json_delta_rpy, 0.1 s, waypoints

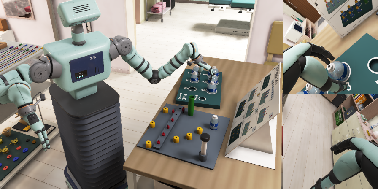R 428 -365 232, 0 0 -100, 100 0 0, 81, tips 13 -10 103, 18 89 104, 3 90 105. L 361 617 128, -1 1 -100, -73 -69 0, 52, tips 13 -7 105, 20 -72 105, 5 -72 105. Base. Camera 1306 -507 925, -69 48 -53, 59 81 -3

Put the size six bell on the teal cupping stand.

{"right": {"position": {"x": -0.4, "y": 0.3, "z": 0.3}, "rotation": {"roll": 0.1, "pitch": 0.0, "yaw": 0.0}}, "left": {"position": {"x": 116.1, "y": -88.1, "z": 2.4}, "rotation": {"roll": -0.7, "pitch": -0.3, "yaw": -7.3}, "grip": 0.66, "thumb": {"thumb_x": 0.1, "thumb_y": 0.1, "thumb_z": 0.0}, "index": {"index_x": 0.1, "index_y": -0.7, "index_z": 0.0}, "middle": {"middle_x": 0.0, "middle_y": 0.2, "middle_z": 0.0}}, "base": {"forward": -0.1, "left": 0.0, "turn_left": 0.0}}
